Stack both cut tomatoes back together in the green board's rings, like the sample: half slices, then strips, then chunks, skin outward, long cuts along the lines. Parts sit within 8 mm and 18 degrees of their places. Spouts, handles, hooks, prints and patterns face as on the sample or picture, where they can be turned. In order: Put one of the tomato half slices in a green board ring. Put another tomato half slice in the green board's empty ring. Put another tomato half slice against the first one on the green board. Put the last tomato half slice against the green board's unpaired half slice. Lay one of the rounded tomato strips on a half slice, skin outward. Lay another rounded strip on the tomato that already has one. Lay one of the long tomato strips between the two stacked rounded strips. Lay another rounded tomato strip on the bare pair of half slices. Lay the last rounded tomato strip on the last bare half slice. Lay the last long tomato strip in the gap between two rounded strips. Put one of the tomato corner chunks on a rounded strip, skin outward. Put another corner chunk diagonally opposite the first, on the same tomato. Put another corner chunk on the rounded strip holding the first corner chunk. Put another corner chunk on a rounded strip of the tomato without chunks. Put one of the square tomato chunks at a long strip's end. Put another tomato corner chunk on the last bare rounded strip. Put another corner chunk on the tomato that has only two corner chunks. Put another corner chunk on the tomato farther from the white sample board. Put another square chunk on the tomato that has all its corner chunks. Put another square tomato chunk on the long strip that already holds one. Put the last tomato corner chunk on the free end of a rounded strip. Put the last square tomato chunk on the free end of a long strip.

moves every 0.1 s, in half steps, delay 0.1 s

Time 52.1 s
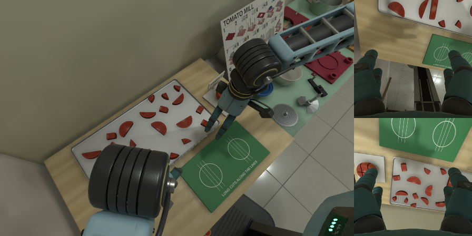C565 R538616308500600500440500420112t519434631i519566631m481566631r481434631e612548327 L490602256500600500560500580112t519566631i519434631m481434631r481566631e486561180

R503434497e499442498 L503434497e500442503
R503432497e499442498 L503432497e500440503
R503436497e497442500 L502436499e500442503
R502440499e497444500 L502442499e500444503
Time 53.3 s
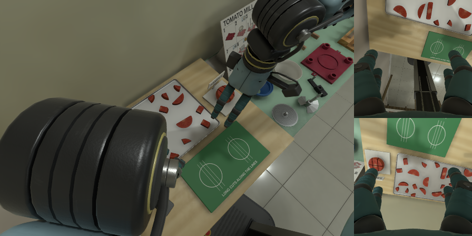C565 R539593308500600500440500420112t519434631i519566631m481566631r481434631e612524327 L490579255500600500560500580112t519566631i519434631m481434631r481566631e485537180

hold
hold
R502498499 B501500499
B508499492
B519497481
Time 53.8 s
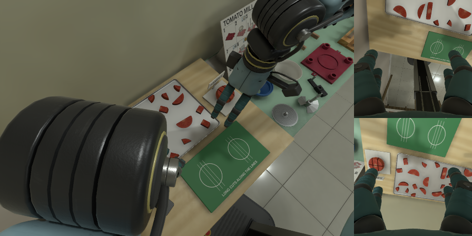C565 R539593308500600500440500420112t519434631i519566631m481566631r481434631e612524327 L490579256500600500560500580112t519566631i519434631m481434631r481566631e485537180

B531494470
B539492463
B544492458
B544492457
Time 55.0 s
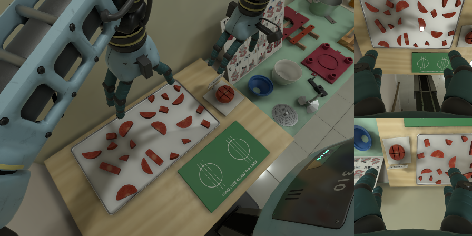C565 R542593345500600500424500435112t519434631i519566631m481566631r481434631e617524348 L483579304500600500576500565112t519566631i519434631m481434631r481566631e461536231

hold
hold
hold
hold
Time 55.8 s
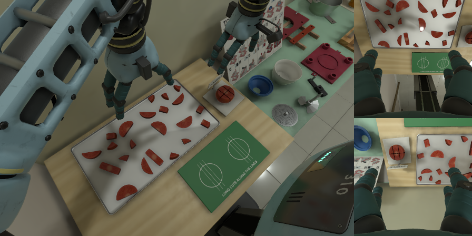C565 R541593345500600500424500435112t519434631i519566631m481566631r481434631e617524348 L483579304500600500576500565112t519566631i519434631m481434631r481566631e461537232

R488514489500480500500t500512500i500488500m500488500r500512500 L486518505500516500500t500488500i500512500m500512500r500488500
R475534479500462500500 L473542510500530500500t500488500r500488500
R464554471500448500500t500511500i500489500m500489500r500511500 L461566516500542500500t500489500i500511500m500511500r500489500
R455578467500436500500t500511499i500490499m500490499r500510499 L449594522500554500500t500489500i500511500m500511500r500489500
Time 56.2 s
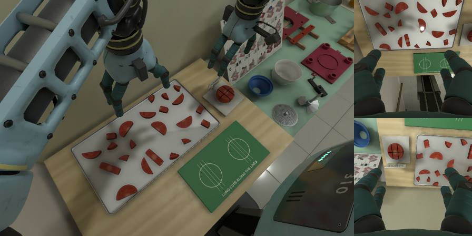C565 R540596344500600500430500428098t519443632i519558632m481558632r481442632e614525348 L481582305500600500581500559099t519557631i519442632m481442632r481558631e461538232

R451596466500428500500t500511500i500489500m500489500r500511500 L442616524502560501500t500489500i500511500m500511500r500489500
R449610465499424502500t500511500i500489500m500489500r500511500 L442632524502562501500t500489500i500511500m500511500r500489500
R449618462500422503500t500512500i500488500m500488500r500512500 L442644524502564501500t500489500i500511500m500511500r500489500
R450626460500422503500t500512500i500489500m500489500r500511500 L442652524502564501500t500489500i500511500m500511500r500489500
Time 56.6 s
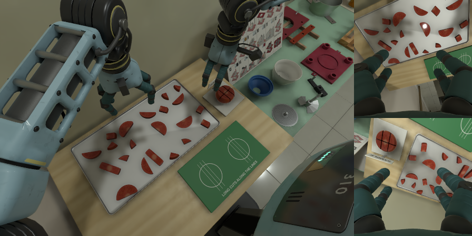C565 R532610339501600500462500407074t519456631i519546631m481546631r481454631e603531350 L472599310501600499595500531074t519544631i519454631m481454631r481546631e460547234

R450632460500424503500t500512500i500489500m500489500r500511500e415568497 L442660524502564501500t500489500i500511500m500511500r500489500
R451638462500424503500t500507500i500488500m500488500r500512500e411576489 L442668524502564501500t500489500i500511500m500511500r500489500
R450644463500424503500t500505500i500495500m500495500r500505500 L442674524502564501500t500495500i500506500m500510500r500495500
R452644464500424503500t500504500i500495500m500495500r500505500 L443676523503562502500t500496500i500505500m500505500r500495500
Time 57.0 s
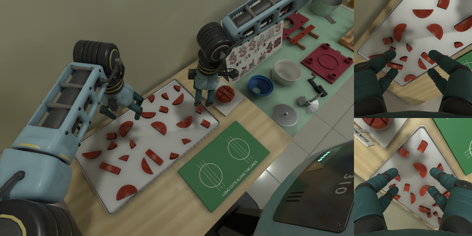C565 R523631333501600500505500400049t519469631i519534631m481534631r481466631e589542350 L462625314501600499600499495049t519531631i519466632m481466632r481534632e460559239

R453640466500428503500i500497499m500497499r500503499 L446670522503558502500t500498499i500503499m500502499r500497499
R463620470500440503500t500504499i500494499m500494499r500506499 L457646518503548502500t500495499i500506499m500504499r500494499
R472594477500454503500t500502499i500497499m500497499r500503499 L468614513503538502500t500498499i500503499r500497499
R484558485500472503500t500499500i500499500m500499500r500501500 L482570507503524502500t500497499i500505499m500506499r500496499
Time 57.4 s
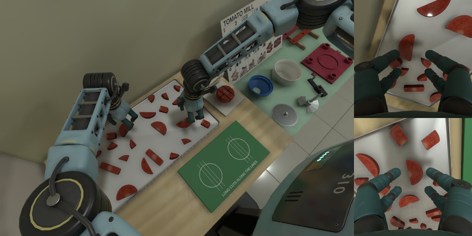C565 R515654328501600499544499410039t519473631i519528631m481529631r481471631e576557346 L453653318501600499593499463040t519527631i519471631m481471631r481529631e466573247

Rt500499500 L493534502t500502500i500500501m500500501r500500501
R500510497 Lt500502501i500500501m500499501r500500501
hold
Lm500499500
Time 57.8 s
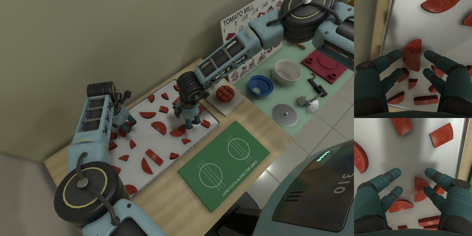C565 R513661326500600500555499416038t519473631i519527631m481527631r481473631e573562344 L450662319500600500588500453036t519526630i519474631m481475631r481527631e470578251

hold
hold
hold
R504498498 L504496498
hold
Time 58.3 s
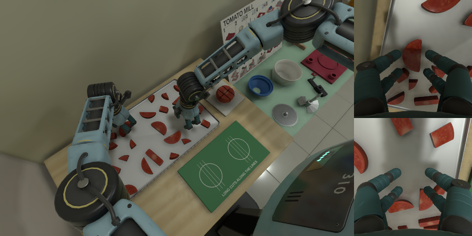C565 R513662326500600500555500416038t519473631i519527631m481527631r481473631e573562344 L450662319500600500588500453038t519527631i519473631m481473631r481527631e470578251

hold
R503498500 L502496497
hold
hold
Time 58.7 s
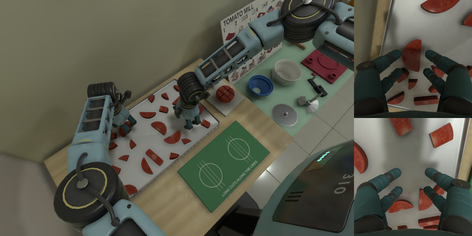C565 R513662326500600500555500416038t519473631i519527631m481527631r481473631e573562344 L450662319500600500588500453038t519527631i519473631m481473631r481527631e470578250

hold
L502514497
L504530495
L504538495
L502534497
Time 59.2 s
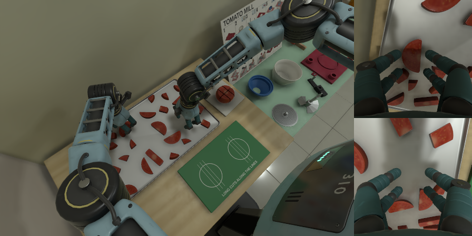C565 R513662326500600500555500416038t519473631i519527631m481527631r481473631e573562344 L450664319500600500588500453038t519527631i519473631m481473631r481527631e471579251

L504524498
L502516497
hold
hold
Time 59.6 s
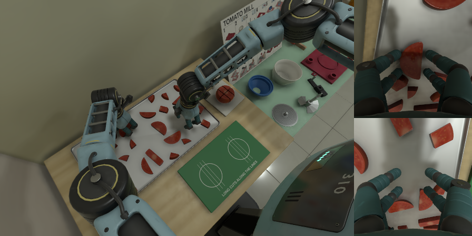C565 R513662326500600500555500416038t519473631i519527631m481527631r481473631e573562344 L450669319500600500588500453038t519527631i519473631m481473631r481527631e473582252

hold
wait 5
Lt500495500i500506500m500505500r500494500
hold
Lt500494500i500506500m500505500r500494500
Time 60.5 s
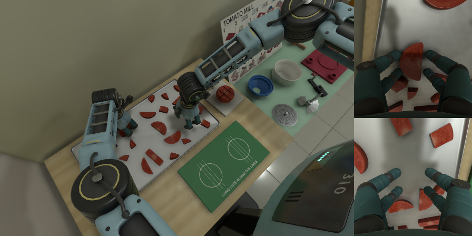C565 R513662326500600500555500416038t519473631i519527631m481527631r481473631e573562344 L450669319500600500588500453038t519527631i519473631m481473631r481527631e473582253

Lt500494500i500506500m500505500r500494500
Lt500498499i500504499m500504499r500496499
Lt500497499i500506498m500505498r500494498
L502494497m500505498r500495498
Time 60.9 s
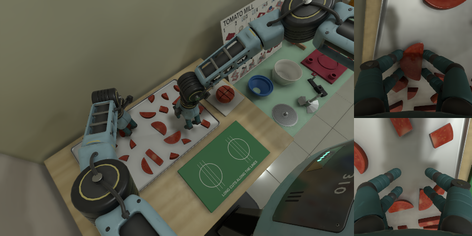C565 R513662326500600500555500416038t519473631i519527631m481527631r481473631e573562344 L450669319500600500588500453029t519522631i519477632m481477632r481522632e473582253

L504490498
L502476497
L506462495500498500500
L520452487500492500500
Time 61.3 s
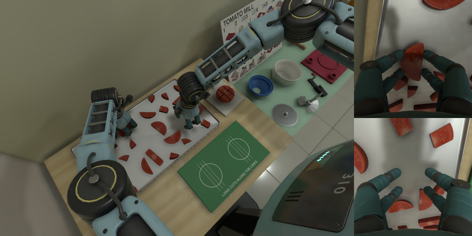C565 R513662326500600500555500416038t519473631i519527631m481527631r481473631e573562344 L450667319500600500588500453028t519522631i519478631m481478631r481522631e473581252

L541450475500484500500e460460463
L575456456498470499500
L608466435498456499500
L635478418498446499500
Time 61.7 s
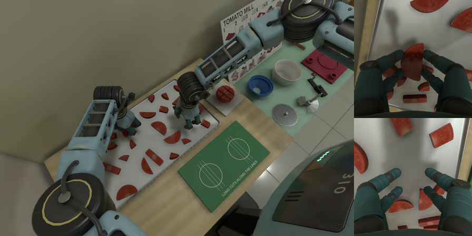C565 R513662326500600500555500416038t519473631i519527631m481527631r481473631e573562344 L457660315500600500593501463028t519522631i519478631m481478631r481522631e466575246

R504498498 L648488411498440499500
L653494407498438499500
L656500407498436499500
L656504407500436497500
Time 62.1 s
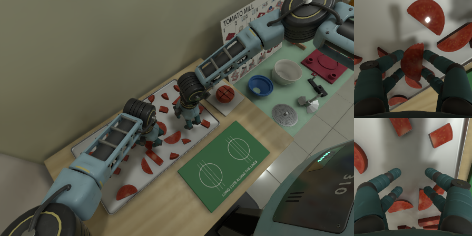C565 R513662326500600500555500416038t519473631i519527631m481527631r481473631e573562344 L480658301499600500600501495028t519522631i519478631m481478631r481522631e460571235

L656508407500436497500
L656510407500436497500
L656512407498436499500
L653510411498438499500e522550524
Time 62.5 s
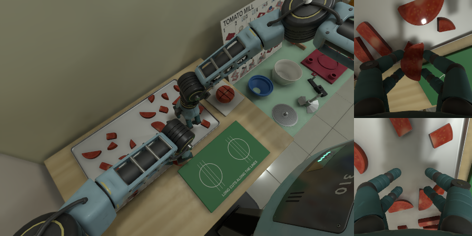C565 R513662326500600500555500416038t519473631i519527631m481527631r481473631e573562344 L505659286499600500595501531028t519522631i519478631m481478631r481522631e460574232

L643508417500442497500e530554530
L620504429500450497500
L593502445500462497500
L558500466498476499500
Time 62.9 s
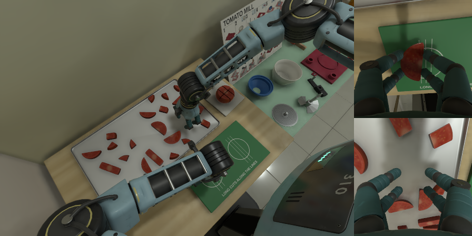C565 R513662326500600500555500416038t519473631i519527631m481527631r481473631e573562344 L527661273500600500581500559028t519522631i519478631m481478631r481522631e464583236

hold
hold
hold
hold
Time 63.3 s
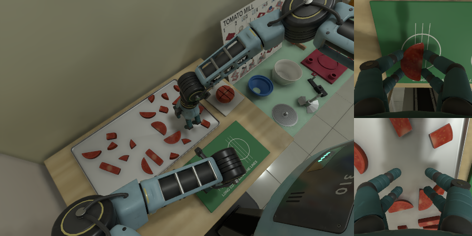C565 R513662326500600500555500416038t519473631i519527631m481527631r481473631e573562344 L533661270500600499576500565028t519522631i519478631m481478631r481522631e467587238

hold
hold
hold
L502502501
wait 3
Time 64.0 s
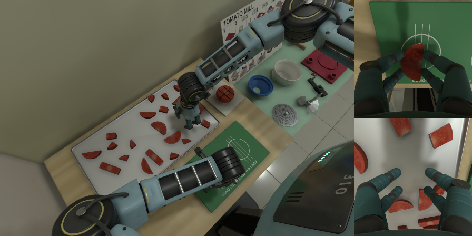C565 R513662326500600500555500416038t519473631i519527631m481527631r481473631e573562344 L533661270500600499576500565028t519522631i519478631m481478631r481522631e467587238

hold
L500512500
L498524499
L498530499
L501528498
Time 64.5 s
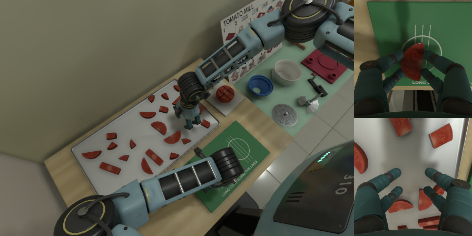C565 R513662326500600500555500416038t519473631i519527631m481527631r481473631e573562344 L532663270500600499576500565028t519522631i519478631m481478631r481522631e467588238

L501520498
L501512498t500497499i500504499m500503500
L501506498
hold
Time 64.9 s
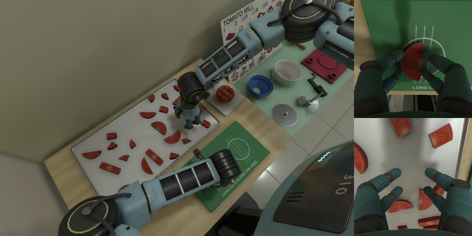C565 R513662326500600500555500416038t519473631i519527631m481527631r481473631e573562344 L532667270500600499576500565028t519522631i519478631m481478631r481522631e468589237

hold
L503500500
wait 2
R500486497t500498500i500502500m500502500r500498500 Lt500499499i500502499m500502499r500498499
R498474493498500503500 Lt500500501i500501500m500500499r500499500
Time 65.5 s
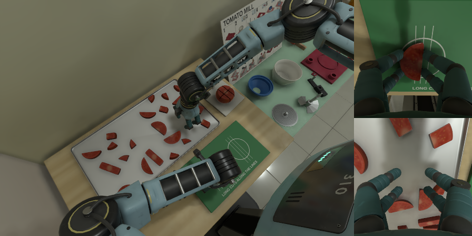C565 R513662326500600500555500416038t519473631i519527631m481527631r481473631e573562344 L532667270500600499576500565028t519522631i519478631m481478631r481521631e468589237

R492470487497500508500 Lt500502500i500498500m500498500r500502500
R489474482496500509500 Lt500504500i500496500m500496500r500504500
R487482478494500511500 L501496498t500511500i500489500m500489501r500512500
R485490477492500511500 L501490498t500522500i500477500m500478500r500523500
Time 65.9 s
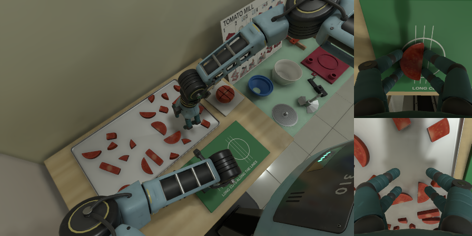C565 R511657324496600498555500416042t519471631i519529631m481529631r481471631e574560344 L532667270500600499576500565033t519525631i519475631m481475631r481524631e468589237

R483496475490500513500 L501476498m500480500
R483498475490500513500 L498462499
R483498475492500514500 L482454497497500498500
R483500475492500514500 L462454491492504497500
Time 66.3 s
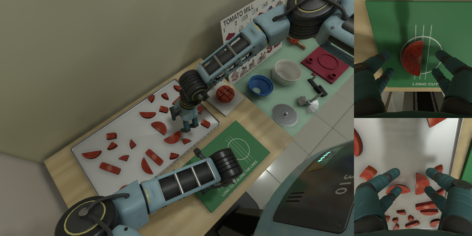C565 R508657320489599493555500416042t519471631i519529631m481529631r481471631e575560345 L532663270500600499576500565074t519545631i519455632m481456631r481544631e467588237

R483502473492500514500 L427462484483508493500
R483502473490500513500 L394472479476512489500
R483504475490502513500 L369482472469514485500
R483506475490502513500 L354490472466516482500
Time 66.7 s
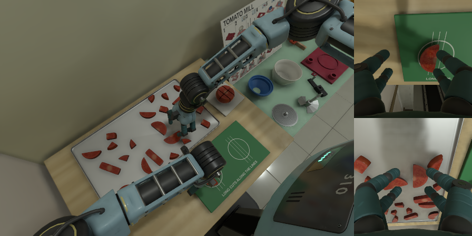C565 R505657316482598488555500416042t519471631i519529631m481529631r481471631e575562345 L519657267504599489579503561076t519546631i519454631m481454631r481546631e461581230

R483508475493502512500 L348498470465516479500
R483508475492500514500 L347504469465518479500
R483508475492500514500e494508495 L347508469467518478500
R486508475492500514500e494512495 L347510469467516478500
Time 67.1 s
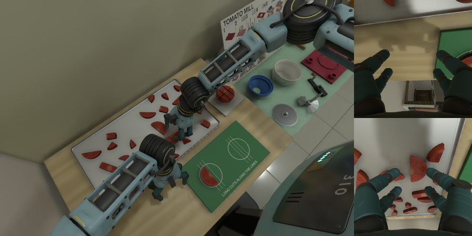C565 R502658312476596485554500416042t519471631i519529631m481529631r481471631e575564345 L498657263513595472584504553076t519546631i519454631m481454631r481546631e457574217

R485506477493500512500 L351512469467516478500
R487504478492500511500 L360512471470514480500
R489502482493500510500 L382508475475514484500
R494502485494500508500 L410504481480510487500
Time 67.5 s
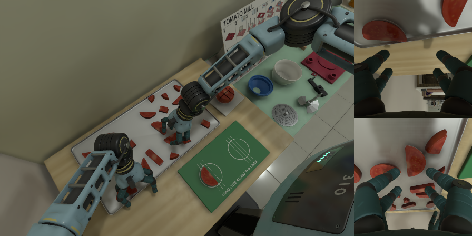C565 R499659308469593480554500416042t519471631i519529631m481529631r481471631e575566344 L470659257523585452590501545076t519546631i519454631m481454631r481546631e457573217

R497500490 L445502487
L475500494492504497500
hold
hold
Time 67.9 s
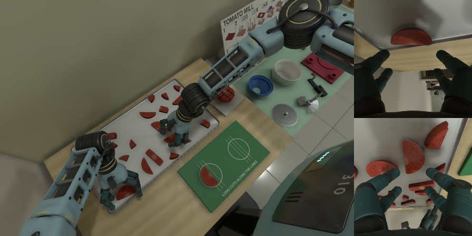C565 R497660306466592478554500416042t519471631i519529631m481529631r481471631e575567344 L461659255525580446591499542076t519546631i519454631m481454631r481546631e457575220

hold
hold
R502516497
R502532497500502503500
R504540495
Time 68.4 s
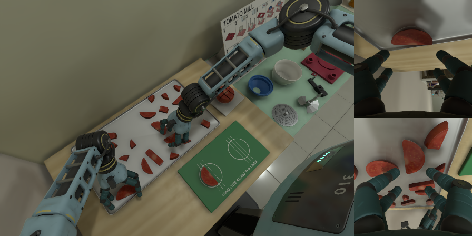C565 R497660306466592478554500416042t519471631i519529631m481529631r481471631e575567344 L461659255525580445591500541076t519546631i519454631m481454631r481546631e457575221

R504536498
R503526500
R503516500
hold
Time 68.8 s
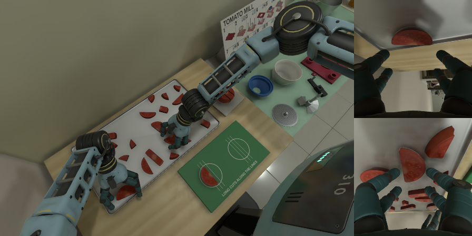C565 R497666306465591479553500415042t519471631i519529631m481529631r481471631e574571343 L461659255525580445591500541076t519546631i519454631m481454631r481546631e457575221

hold
hold
hold
R503498500500498500500t500504500i500495500m500495500r500505500
hold
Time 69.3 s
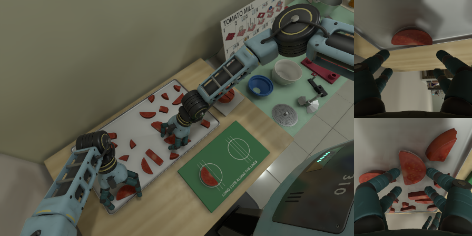C565 R497667306465591479553501415042t519471631i519529631m481529631r481471631e574572343 L461659255525580445591500541076t519546631i519454631m481454631r481546631e457575221

Rt500504500
Rt500504500i500495500m500495500r500505500
Rt500499500i500501500m500496500r500504500
Ri500501500m500496500r500504500
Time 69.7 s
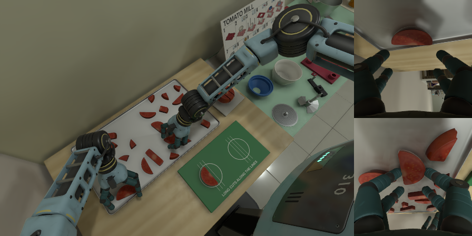C565 R497667306465591478554500416034t519475631i519525631m481523631r481477631e574572343 L461659255525580445591500541076t519546631i519454631m481454631r481546631e457575221

R503496500t500502500i500495499m500497499r500503499
R503490500t500504500i500494499
R504478498
R507464498500498500500t500504499i500495499m500498500r500502500
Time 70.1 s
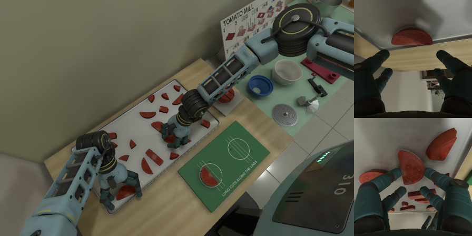C565 R497667306465591478554500416033t519475631i519524631m481520630r481480630e574572343 L461659255525580445591500541076t519546631i519454631m481454631r481546631e457575221

R521454498504488498500
R542452497508474496500
R578458493512450494500
R613466489514428491500
